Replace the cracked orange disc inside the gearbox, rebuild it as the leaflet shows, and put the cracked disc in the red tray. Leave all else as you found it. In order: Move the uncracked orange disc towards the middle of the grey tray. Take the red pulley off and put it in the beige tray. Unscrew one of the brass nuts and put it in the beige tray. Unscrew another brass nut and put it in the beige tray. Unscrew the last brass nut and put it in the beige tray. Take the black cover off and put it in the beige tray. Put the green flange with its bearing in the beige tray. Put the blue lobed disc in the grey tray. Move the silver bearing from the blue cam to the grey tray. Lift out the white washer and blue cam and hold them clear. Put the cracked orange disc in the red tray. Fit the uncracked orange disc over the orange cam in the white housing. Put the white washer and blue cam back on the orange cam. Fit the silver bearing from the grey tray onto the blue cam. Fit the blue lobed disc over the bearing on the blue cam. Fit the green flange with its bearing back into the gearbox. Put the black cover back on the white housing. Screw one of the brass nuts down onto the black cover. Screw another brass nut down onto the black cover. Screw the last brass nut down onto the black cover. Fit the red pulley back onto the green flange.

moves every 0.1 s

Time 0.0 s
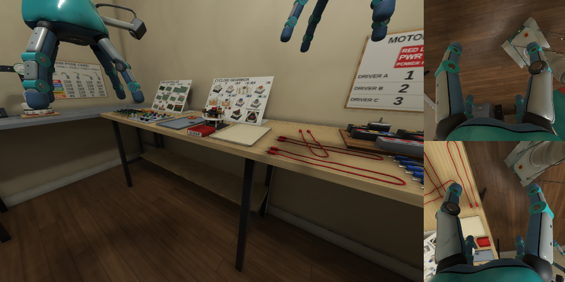C521 R548483318500600500400500503126t500427623i572500623m500572623r428500623e608442278 L453505308500600500600500499126t500573623i573500623m500427623r427500623e385464284 E501521

R500499499 L500499499
R500496499e500502502 L500496499
R500489499e500505506 L500490499e501498501
R500482498e500503507 L500482499e501494501
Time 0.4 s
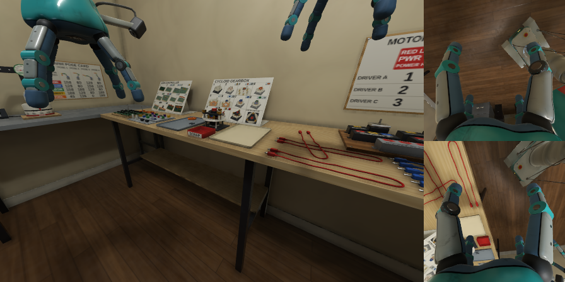C521 R548483318500600500400500503126t500427623i572500623m500572623r428500623e608445279 L453505308501600500600499499126t500573623i573500623m500427623r427500623e385465284 E501521

R500477499501500500500e499498507 L500477499e502488500
R500472499e497493506 L500472499e502483500
R500473499e496490505 L500473499e502482500
R500478499e497489504 L500477499e501484499
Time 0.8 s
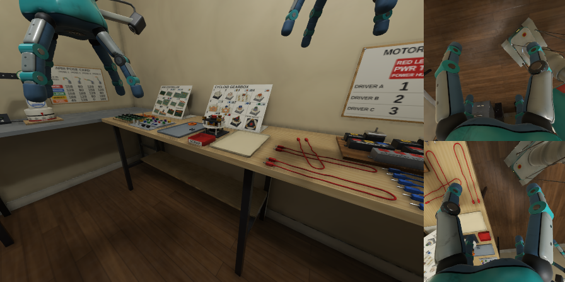C521 R548481318500600500400500503126t500427623i572500623m500572623r428500623e607451281 L453503308501600500600499499126t500573623i573500623m500427623r427500623e386467284 E501521

R500479499e497488503 L500479499e501483499
R500479499e497489503 L500480499e501484499
R500481499e498490503 L500481499e501486500
R500480499e497489503 L500480499e501484500
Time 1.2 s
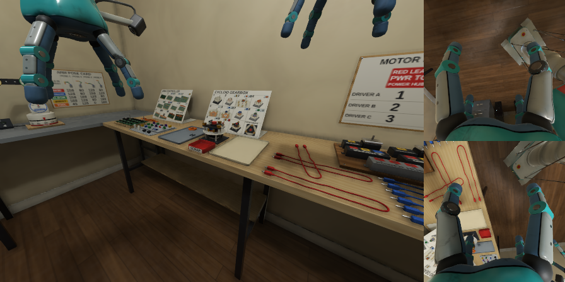C521 R548482318500600500400500503126t500427623i572500623m500572623r428500623e606456283 L453504308500600500600500499126t500573623i573500623m500427623r427500623e387470284 E501521

R500480499e496491504 L500481499e501485500
R500485499e497495504 L500485499e501488500
Re498500504 Le500494500
hold
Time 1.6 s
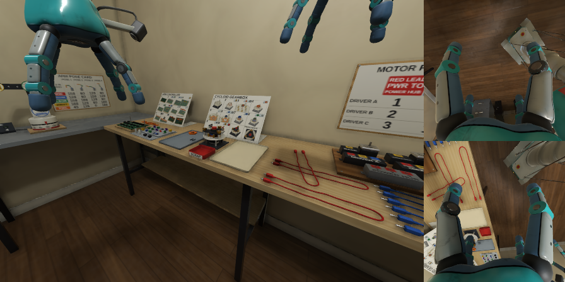C521 R548484318500600500400500503126t500427623i572500623m500572623r428500623e605460284 L453506308500600500600500499126t500573623i573500623m500427623r427500623e387471284 E501521

hold
hold
hold
hold
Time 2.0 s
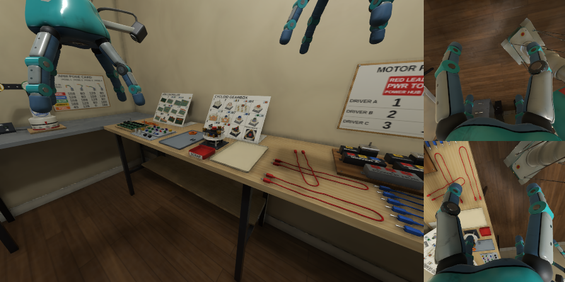C521 R548484318500600500400500503126t500427623i572500623m500572623r428500623e605461284 L453506308500600500600500499126t500573623i573500623m500427623r427500623e387472284 E501521

B500500506
B500500517
B500500531
R498498499 L499498498 B500501543
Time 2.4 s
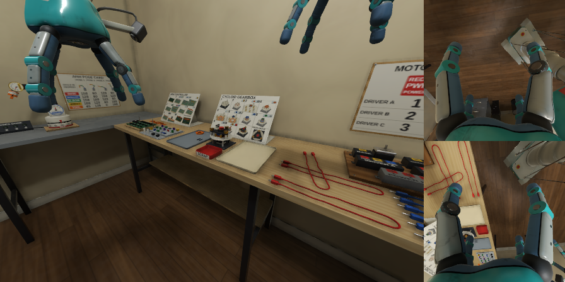C521 R548484318500600500400500503126t500427623i572500623m500572623r428500623e606461283 L453506308500600500600500499126t500573623i573500623m500427623r427500623e388472286 E501521

B500503553
L499499500 B500504562
B500506568
B500508571
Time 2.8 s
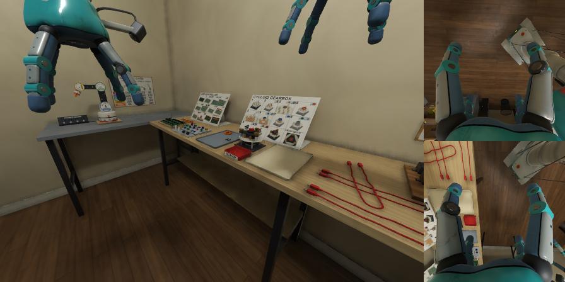C521 R548484318500600500400500503126t500427623i572500623m500572623r428500623e606461282 L453506308500600500600500499126t500573623i573500623m500427623r427500623e389472287 E501521

B500511570
R499499500 B500514570
B500516568
B500519560
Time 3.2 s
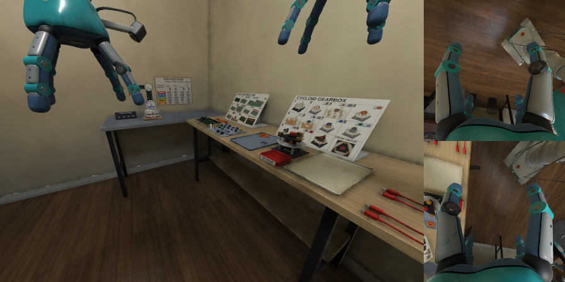C521 R547484318500600500400500503126t500427623i572500623m500572623r428500623e606461282 L453506308501600500600499499126t500573623i573500623m500427623r427500623e388472286 E501521

B500522551
B500524542
B499526530
R501499499 B498528519
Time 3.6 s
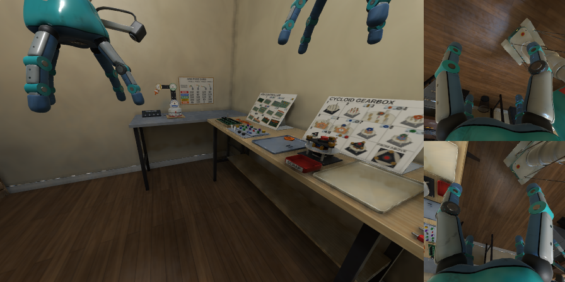C521 R547484318500600500400500503126t500427623i572500623m500572623r428500623e605461284 L453506308501600500600499499126t500573623i573500623m500427623r427500623e387472284 E501521

B497528511
hold
hold
hold
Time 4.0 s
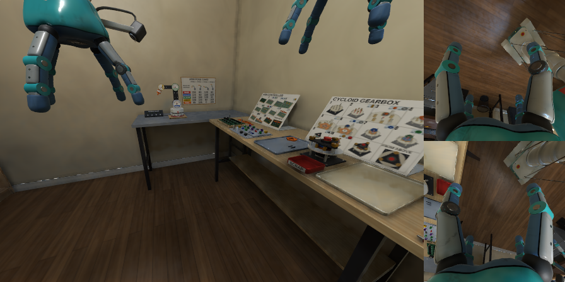C521 R548484318500600500400500503126t500427623i572500623m500572623r428500623e605461285 L453506308500600500600500499126t500573623i573500623m500427623r427500623e387472284 E501521

hold
R500498498
hold
hold
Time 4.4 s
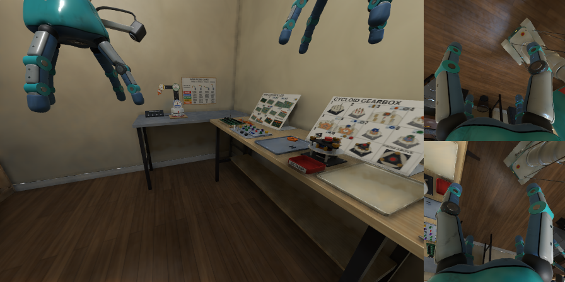C521 R548484318500600500400500503126t500427623i572500623m500572623r428500623e605461285 L453506308500600500600500499126t500573623i573500623m500427623r427500623e387472284 E501521

hold
B501500500
B507500501
B514500507
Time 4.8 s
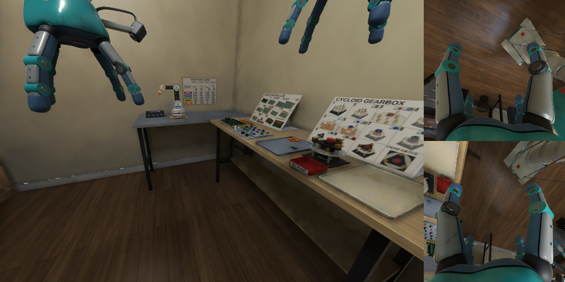C521 R548484318500600500400500503126t500427623i572500623m500572623r428500623e605461283 L453506308500600500600500499126t500573623i573500623m500427623r427500623e387472285 E501521

B522500504
B531500494
B540500496
B548500501
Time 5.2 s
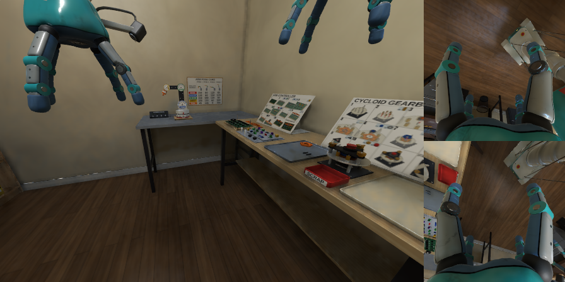C521 R548484318500600500400500503126t500427623i572500623m500572623r428500623e605461282 L453506308500600500600500499126t500573623i573500623m500427623r427500623e387472282 E501521

B555500503
B561500505
B564501506
B567501507
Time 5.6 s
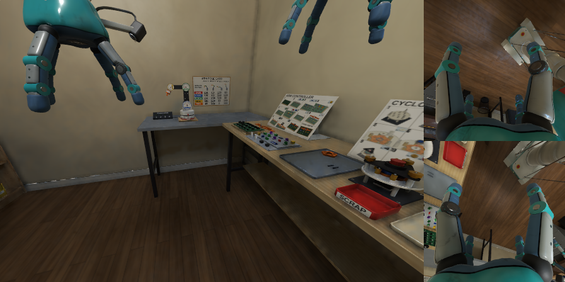C521 R548484318500600500400500503126t500427623i572500623m500572623r428500623e605461280 L453506308500600500600500499126t500573623i573500623m500427623r427500623e387472281 E501521

B568501504
B567501504
B565501504
B562501502
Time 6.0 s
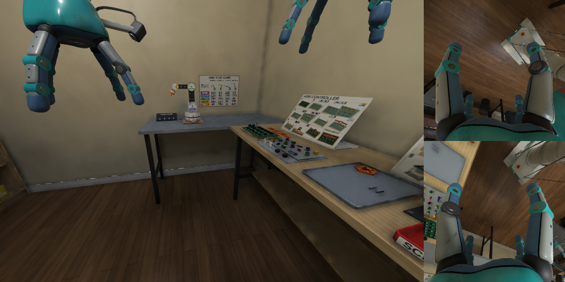C521 R548484318500600500400500503126t500427623i572500623m500572623r428500623e605461284 L453506308500600500600500499126t500573623i573500623m500427623r427500623e387472283 E501521

B557501501
B551502500
B544502498
B535502493
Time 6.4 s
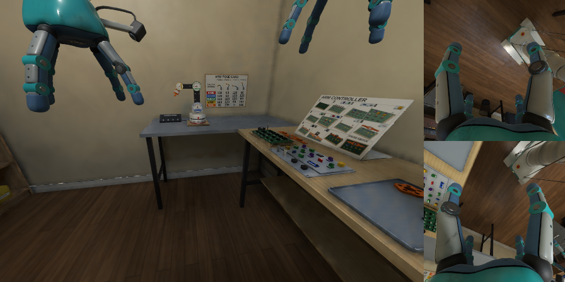C521 R548484318500600500400500503126t500427623i572500623m500572623r428500623e605460284 L453506308500600500600500499126t500573623i573500623m500427623r427500623e387472283 E501521

B527502490
B518502489
hold
hold
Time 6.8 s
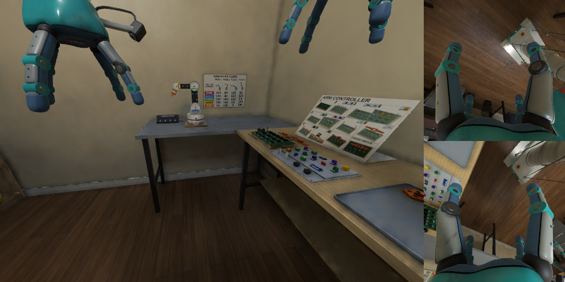C521 R548484318500600500400500503126t500427623i572500623m500572623r428500623e604460284 L453506308501600500600499499126t500573623i573500623m500427623r427500623e386472282 E501521

hold
hold
hold
hold
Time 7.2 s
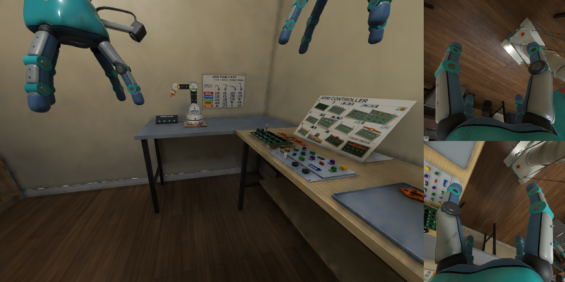C521 R548484318500600500400500503126t500427623i572500623m500572623r428500623e605461284 L453506308500600500600500499126t500573623i573500623m500427623r427500623e387472283 E501521

hold
hold
hold
hold
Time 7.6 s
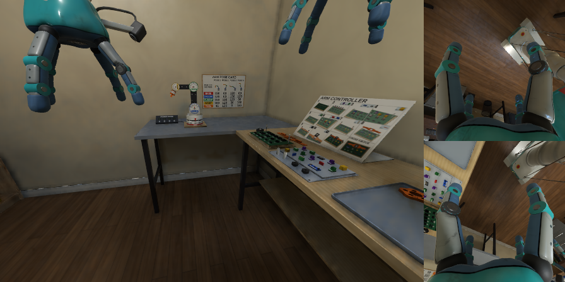C521 R548484318500600500400500503126t500427623i572500623m500572623r428500623e605461284 L453506308500600500600500499126t500573623i573500623m500427623r427500623e387472284 E501521

B500500499
B502500495
B504500487
B506500478
